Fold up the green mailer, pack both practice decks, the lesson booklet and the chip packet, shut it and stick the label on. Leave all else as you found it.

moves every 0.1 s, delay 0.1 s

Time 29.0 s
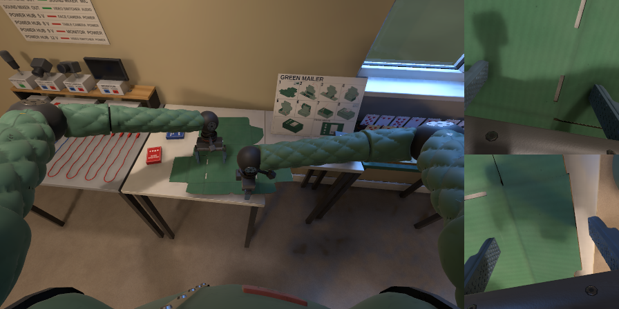C550 R513683356500599517501517401096e634596337 L474688393500598480400500499110e372585346 E500550

R499495508521500500500
R499489509510500500500
R499485510
R500482512
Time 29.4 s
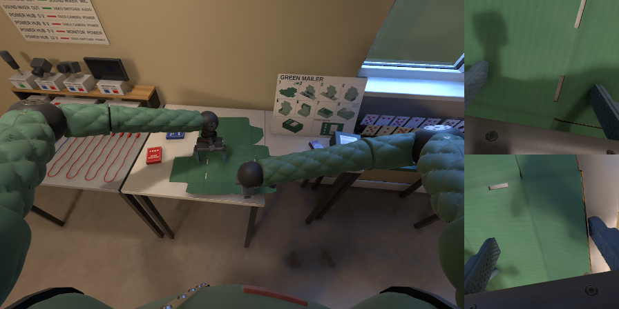C550 R513680359499591541501541409097e634598336 L474688393500598480400500499110e372585346 E500550

R500481517
R500482522500500500474
R500485523
R500490520501500500460
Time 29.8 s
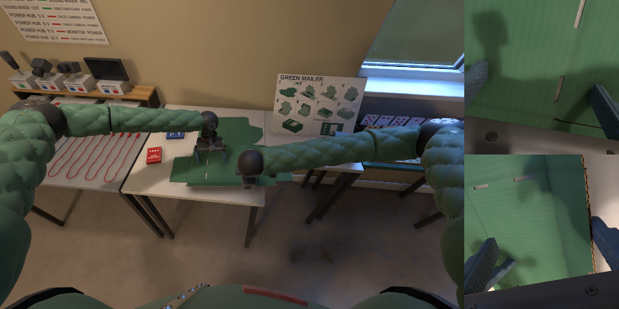C550 R513672367499592540501540408085e635592338 L474688393500598481400500499110e372585346 E500550

R499496517501500500460
R499501516e495497505
R499505518e494498505
R500508521
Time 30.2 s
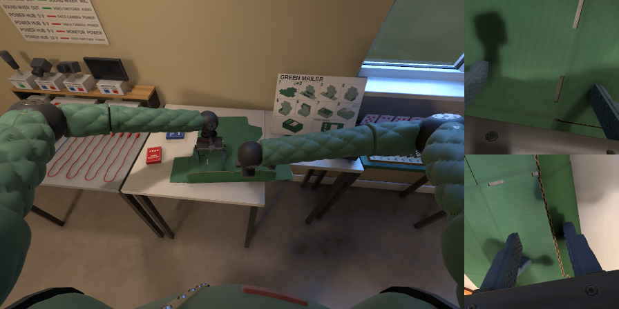C550 R513672373499591540501540409045e634591339 L474688393500598480400500499110e372585346 E500550

R500510521
R500509516
R500508510
R501507507
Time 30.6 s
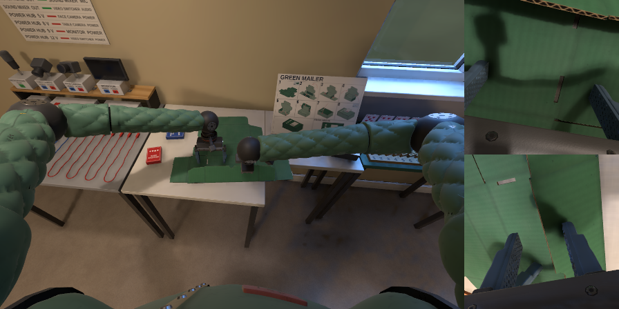C550 R512676380499592540501540408045e633591340 L474688393500598480400500499110e372585346 E500550

R501507506
R501507505
R501507505
R501508505
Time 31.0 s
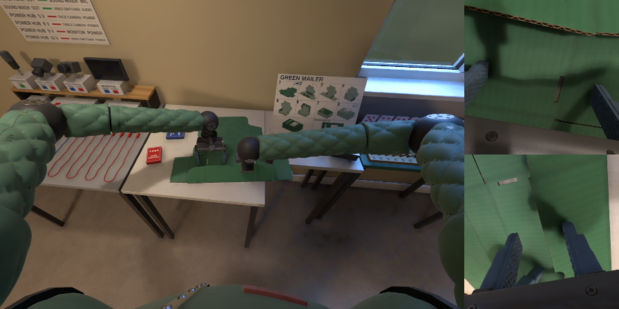C550 R512677382499592540502540408045e632592340 L474688393500598481400500499110e372586346 E500550

R501509505499501500500
R501510505496501500500
R500509505
R500508504499500499500
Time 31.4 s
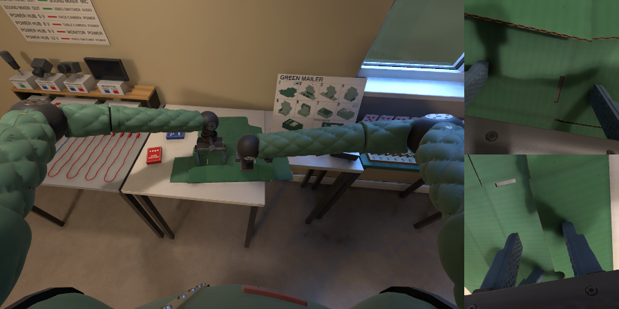C550 R512679383499593536501536407045e632592341 L474688393500598481400500499110e372586347 E500550

hold
hold
hold
hold
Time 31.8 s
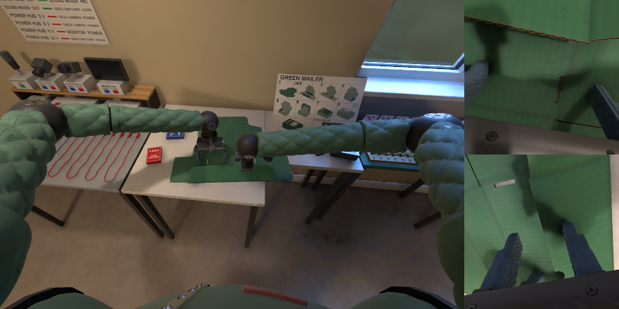C550 R512679384499594535501535406045e631592341 L474688393500598480400500499110e372586346 E500550

hold
hold
hold
hold
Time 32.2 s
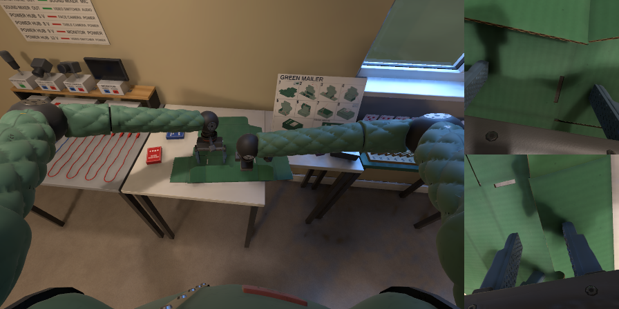C550 R512679384499594535501535406045e631592341 L474688393500598480400500499110e372586346 E500550

hold
hold
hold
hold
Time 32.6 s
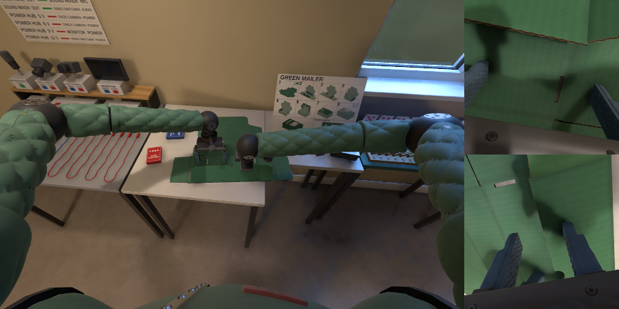C550 R512679384499594535501535406045e631592341 L474688393500598480400500499110e372586346 E500550

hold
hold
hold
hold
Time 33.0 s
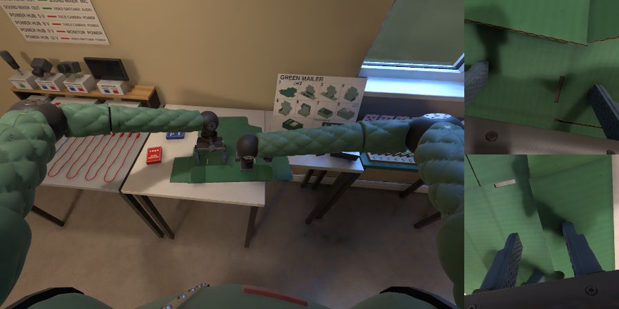C550 R512680384499594535501535406045e631592341 L474688393500598480400500499110e372585346 E500550

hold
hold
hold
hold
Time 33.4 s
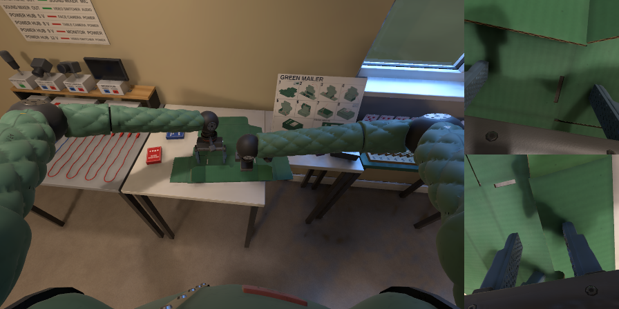C550 R512680384499594535501535406045e631592341 L474688393500598480400500499110e372585346 E500550

R500506507497498500500
R500509511493497500500
R500510511492498500500e490498507
R500510507494499500500
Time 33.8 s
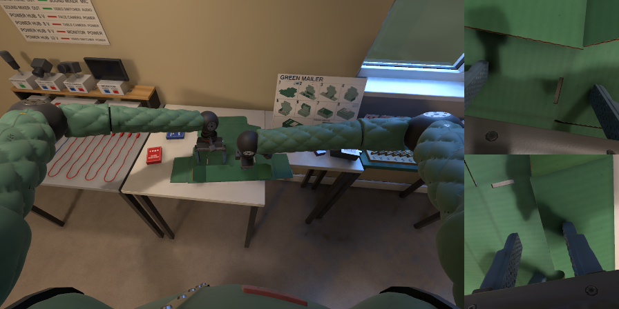C550 R512681386498596528504528404046e630592342 L474688393500598481400500499110e372586346 E500550

R500508505497500500500
R501506503501500500500
R501499501509500500500
R501492498516500501500
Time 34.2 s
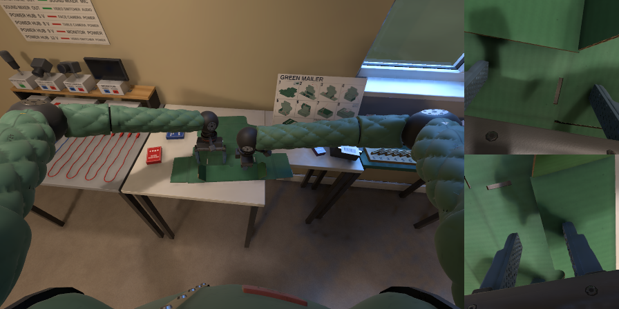C550 R512682387499597526505526404045e630591343 L474688393500598480400500499110e372585346 E500550

R501487494515500501500
R501484488510500500500
R501482479
R501479474501503500540
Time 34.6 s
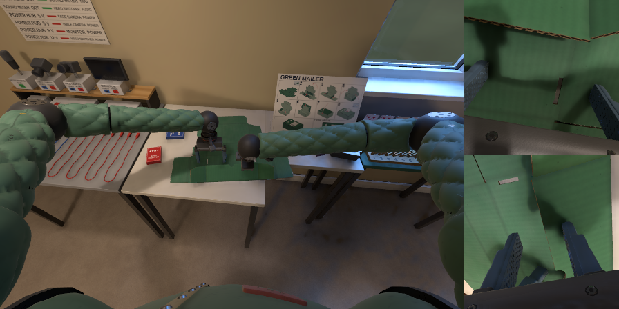C551 R512677383498592540504540408045e632591340 L474688393500598480400500499110e372585346 E500550

R503470484497516503540e503495500
R505465501493530507540e499496502
R510476520491538509540e498503500
R516494532490540509532e497510498
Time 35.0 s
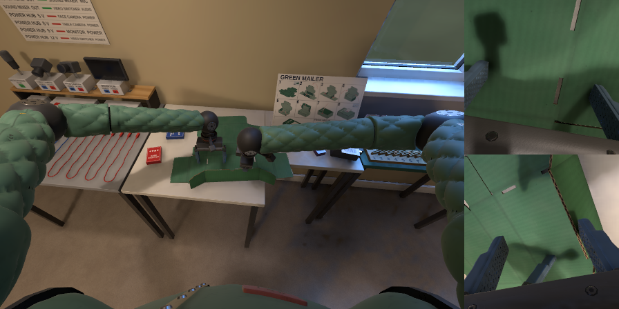C550 R515664381503595532468532411095e635589339 L474688393500598480400500499110e372585346 E500550

R520507538490540508500
R521511538491539508500
R521513538491539508500
R521514538491540508500e493516498
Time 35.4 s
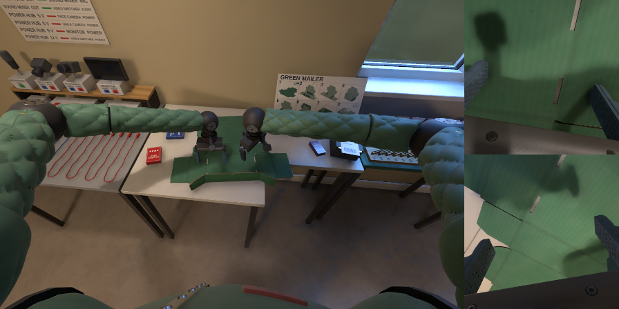C551 R522668395506598518426516434109e634594338 L474688392500598480400500499110e372585345 E500550

R520515537491540508500e491515500
R518519533492537508500
R513529524494529507500
R507537513496519504500
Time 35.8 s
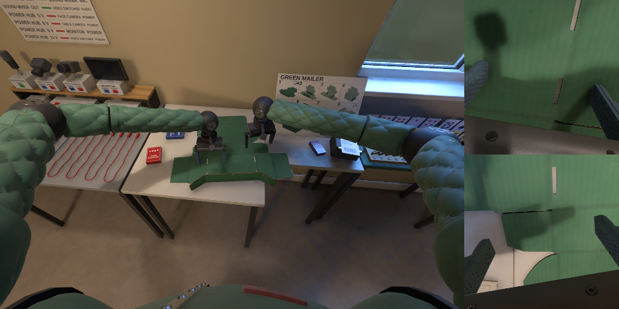C551 R531678411499600501401499486109e632602335 L474688392500598480400500499110e372585345 E500550

R502533504498510502500
R500523500
R500514499
R500508499
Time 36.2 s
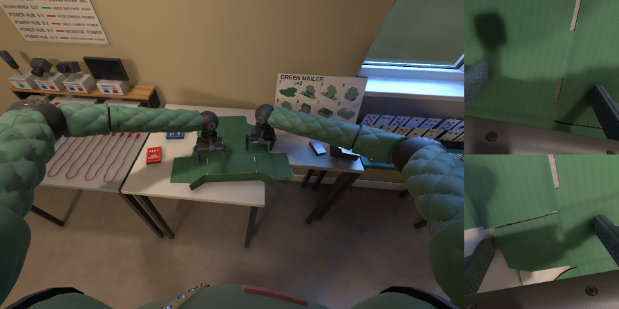C551 R531688412498600499400497496109e629608334 L474688392500598480400500499110e372585345 E500550

R499506499
R499506499500500500496
hold
R499506499500500500496
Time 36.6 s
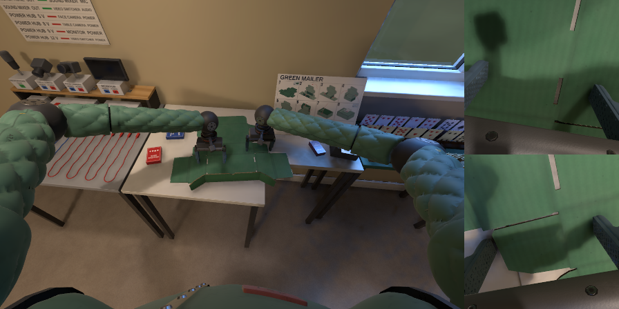C550 R531689413498600500400497496105e629608335 L474688393500598481400500499110e372585346 E500550

R498507499
R499508499500500500496
R498509499
R499510499500500499496
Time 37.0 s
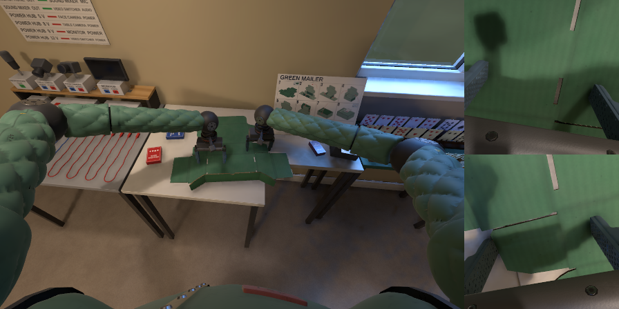C550 R531689413497600500400497496101e628609335 L474688393500598481400500499110e372586346 E500550

R499507499501500492500e485498511
R498502499501500483496
R497500499501499478500
R495500498501499477500
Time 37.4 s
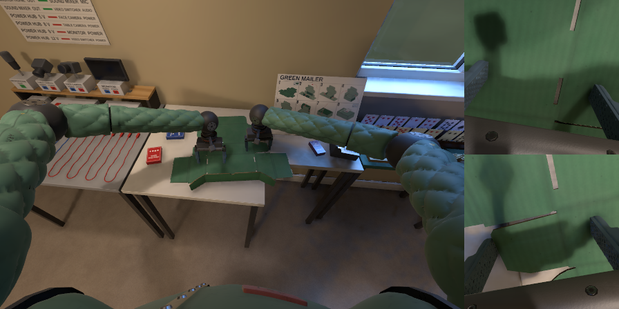C550 R530687414514599501401514496100e623605341 L474688393500598480400500499110e372586347 E500550

R495500498501499478500
R494500498501499478496
R493501498501499478500
R493502498501499480496e459497519
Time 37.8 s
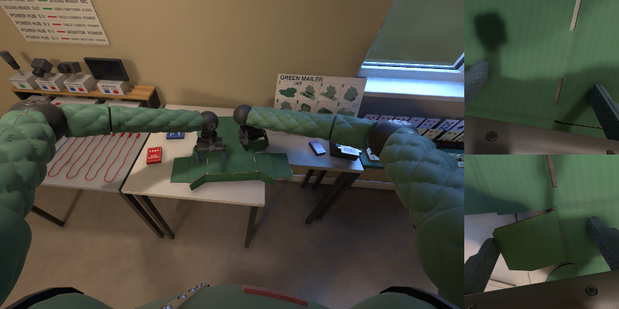C550 R529683414539592502408539496096e614602347 L474688393500598480400500499110e372586347 E500550

R494505498500499487496
R497508498500499494496
R499510498500499499496
R499510498500499500495
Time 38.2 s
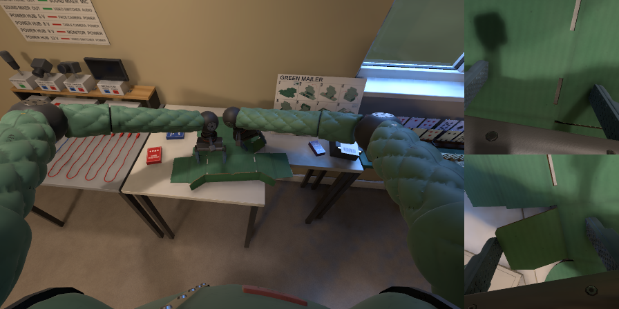C550 R528682414553585503415553497091e605600352 L474688393500598480400500499110e372586347 E500550

hold
hold
hold
R502503498499499511506
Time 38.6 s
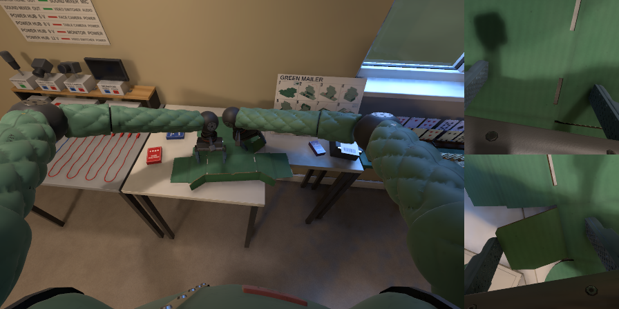C550 R528681414553585502416553497091e604600352 L474688394500598481400500499110e372586347 E500550

R505496499499499522510
R509498499499499534508
R513500499499500540500e559513462
R514505498498500543500e558517456
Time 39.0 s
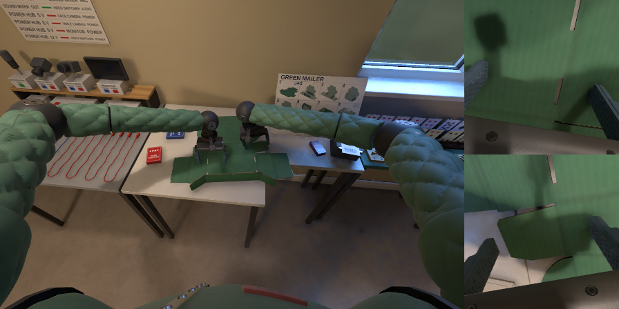C551 R530681412523597501403523495097e617602344 L474688392500598480400500499110e372585345 E500550

R510503498499500542500
R502501498499500537500
R494497499499500529500
R489492500500500517500
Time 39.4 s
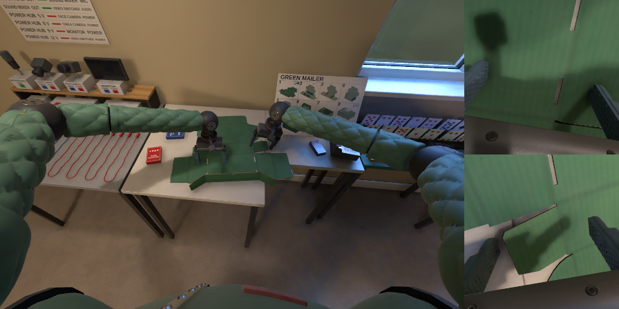C551 R532682412465594498406465496097e639611325 L474688392500598480400500499110e371585345 E500550

R490488500
R488484499
R486483498
R481482498
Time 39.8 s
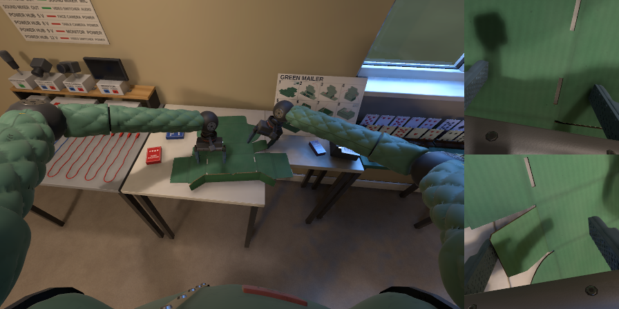C551 R527677412460592498408460496097e639611325 L474688392500598480400500499110e371585345 E500550

R478484498500500501496
R480489498
R483493498500500500496
R487499499500500500496e487501509
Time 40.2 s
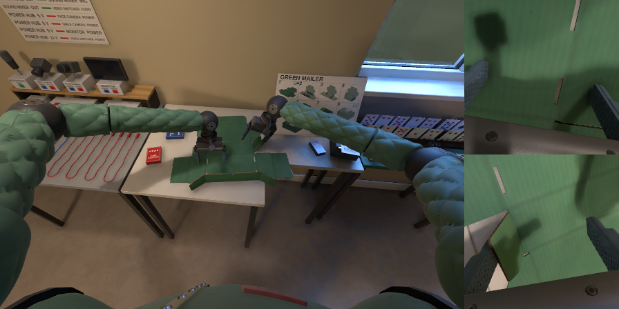C551 R520672412459591498409459496093e637611327 L474688392500598480400500499110e371585345 E500550

R486503499
R482506498500500500496
R478508498
R478512498500500500496
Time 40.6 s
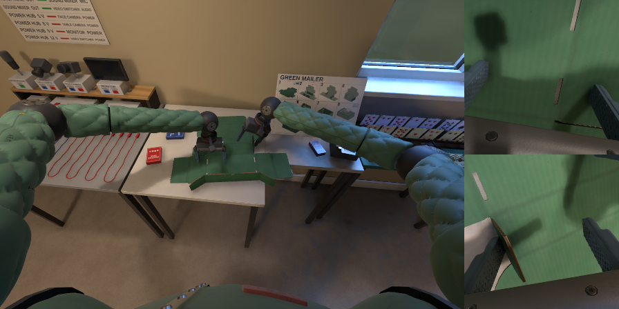C551 R514675412460592498409460496085e632612330 L474688392500598480400500499110e371585346 E500550

R480517498500500498500
R485521498501500488496
R489522499502500478500
R493515500502500479496
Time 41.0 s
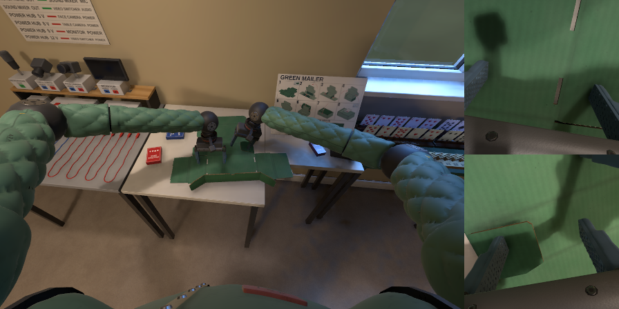C551 R507682411470595499405470496077e624614334 L474688392500598480400500499110e371585346 E500550

R496508499501500487500
R500502499500500494496
R502498499500500501500e498499502
R507485499499500516496e520505487
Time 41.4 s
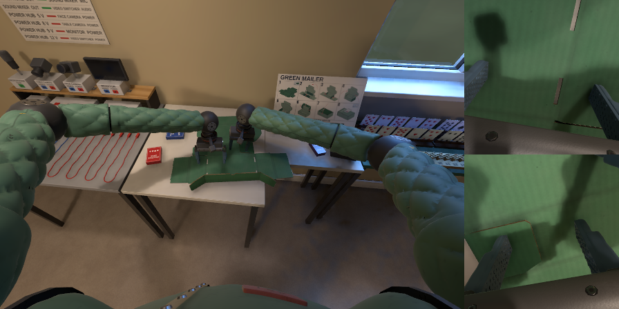C551 R506685411486599500401486495069e617611340 L474688392500598480400500499110e372585345 E500550

R515471499498500528500e538510472
R525469500499500522496e537505473
R530473499502501509500e527495484 L501500498500500500500
R526476488509502494500 L498478501504499499500
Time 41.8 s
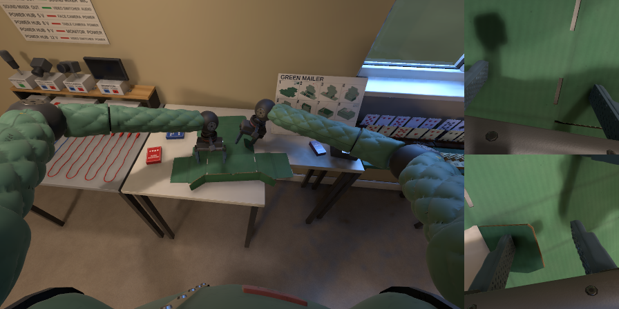C551 R512676411460592498408460496061e629613332 L474688392500598480400500499110e371585345 E500550

R522480474516503483500 L493456507508499499500
R519495461520504477500 L480457524510498499500e484477496
R521513458520504477500 L470481537510498499500e489488496
R518533466516503482500 L470513539510498499500e496505496
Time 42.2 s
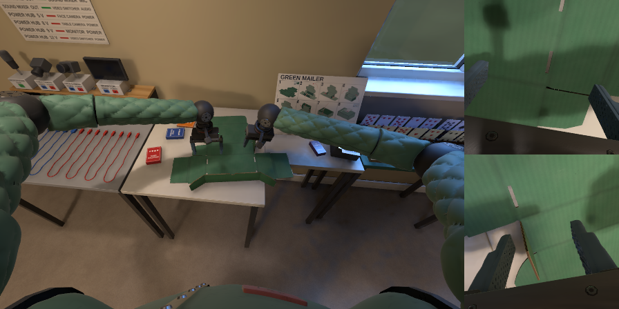C551 R522671400483596521401484494061e640606327 L469675399502600491400502497110e366578343 E500550

R512544479510502488500 L478535529508499499500e504518498
R506537491505501494500 L489537515
R502523496 L496526506
R500512498 L500513499
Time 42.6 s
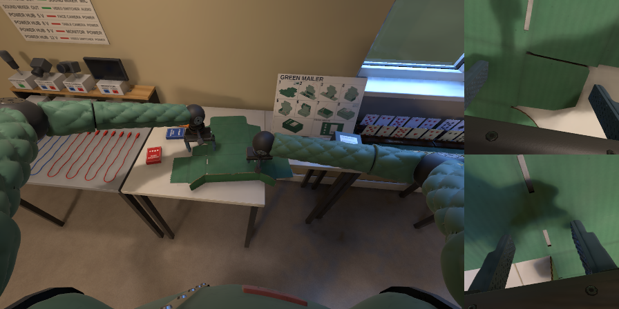C551 R527687393498594535400500495061e641612322 L461688409503600500400503496110e364583341 E500550

R500511497 L500507498
R500512497 L501504498501500500500
L501504499500500500496
R500512497498500500500 L502505499
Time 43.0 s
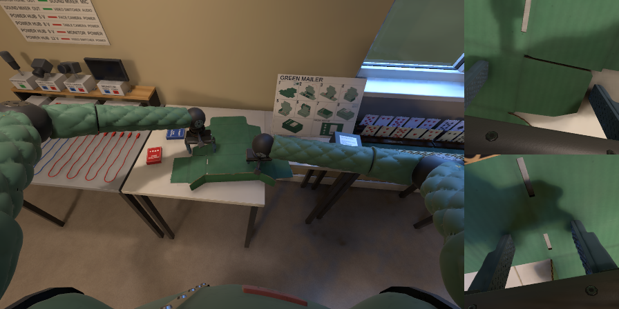C550 R527688394498593536400500495062e641613324 L461689411502600501400502496110e365584343 E500550

L502505499500500499496
L502506499500499500496
R499512497
L502508499500500499496
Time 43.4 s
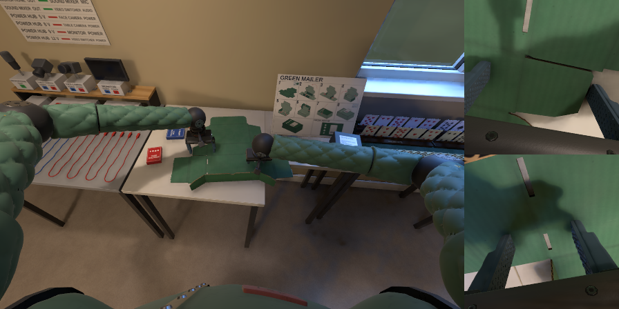C550 R527688394498593536400500495062e640613324 L462689411503600501400503496104e365584343 E500550

L501508499500500501496
L501505499500500508500
L502501499500500516496
L503499499499500521500e540491526
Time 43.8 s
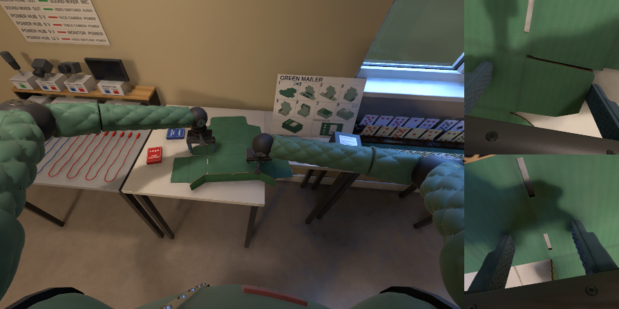C550 R527688395498593536400500495062e641613324 L462688411497600500400497496102e367584345 E500550

L504498499499500522496
L505499499499500522500
L506499499499500522496
L507500499499500522500
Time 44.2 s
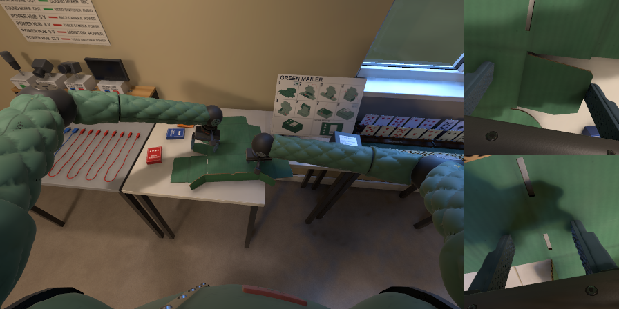C550 R526688395498593536400500495062e640613324 L463684411468595499405468496098e380578353 E500550

L507501499500500520496e547500518
L505504499500500513496e534501512
L503507499500500505496
L500509498500500500496
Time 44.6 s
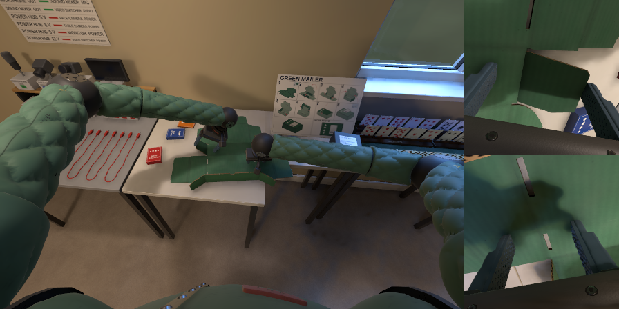C550 R526688395498593536400500495062e640613324 L464682411447585498415447496092e394575360 E500550

hold
L500508498501500498495
L498501498501500490500
L495495498501501479506
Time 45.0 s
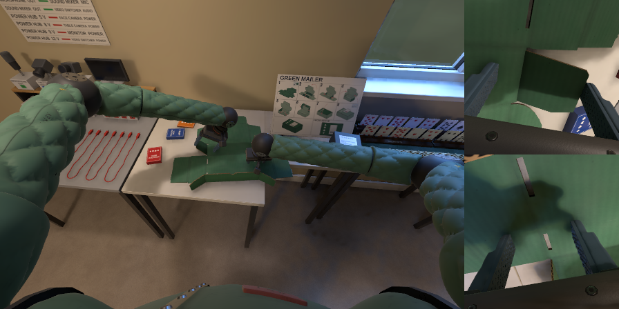C550 R526688395498593536400500495062e640613324 L464681411448586498415448496090e395575360 E500550

L491497497501501467500
L488501497502500460500e426516459
L487505498502499458500e430523453
L490504498502500458500e441529452
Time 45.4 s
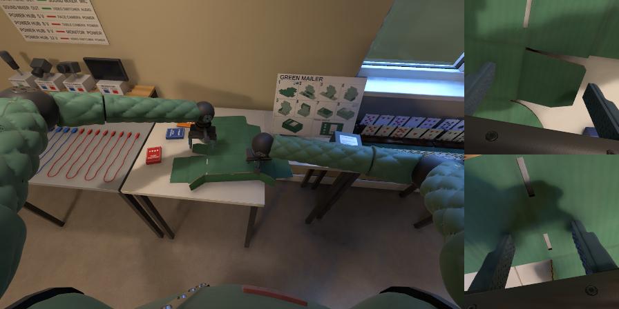C550 R526687394498594535400500495062e640612323 L461681410493600500400493496096e371577348 E500550

L498502499502500464500e458530459
L505499500502500470500
L511493501501500482500
L509488500
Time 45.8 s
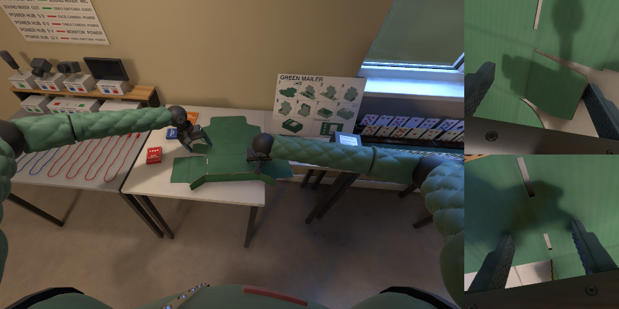C550 R527687394498593536400500495062e641613323 L461682410538592502408538496096e352588331 E500550

L512484500
L514483500e508494509
L519482500
L522484500500500500474
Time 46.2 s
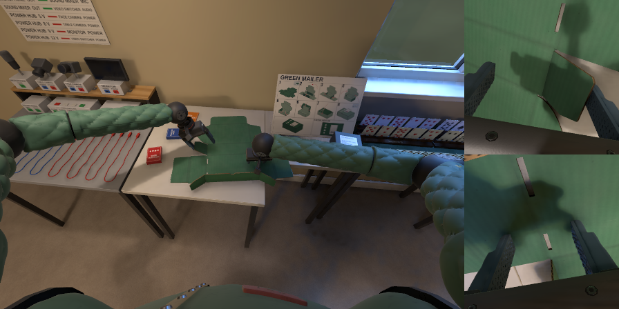C550 R527688394498593536400500495062e641613323 L466676410541591502409541496096e351587331 E500550

L520488500
L516493500500500500460
L513499500500500500467
L514503500
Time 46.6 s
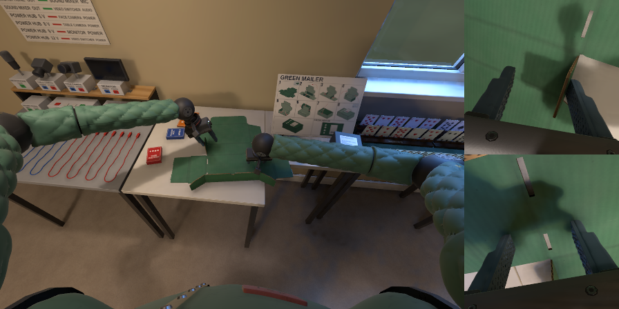C550 R527688394498593535400500495062e640613323 L473672411540591502409541496047e355586334 E500550

L518506500
L521509500e519508512
L523513500e521510512
L520516500500500502500e523510513
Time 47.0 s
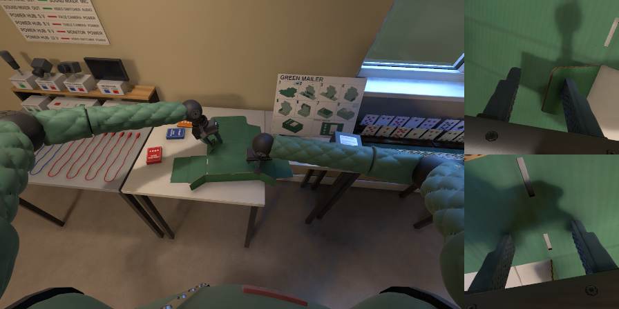C550 R527687394498593536400500495062e641613323 L482676411541591502409541496045e362588339 E500550

L515520499499500512500e534502522
L511521500499500522500e545493530
L507515500500500521500e541492526
L503509499500500514500e528496516
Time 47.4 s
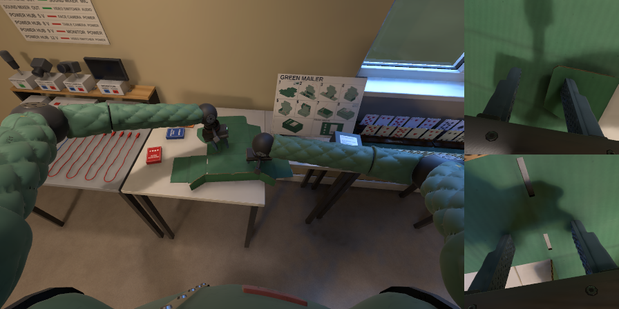C550 R527687394498593535400500495062e641613323 L487684411522598501403522496045e372587346 E500550

hold
L498497499500500499500
L492484499501500484500
L485471499501500472500
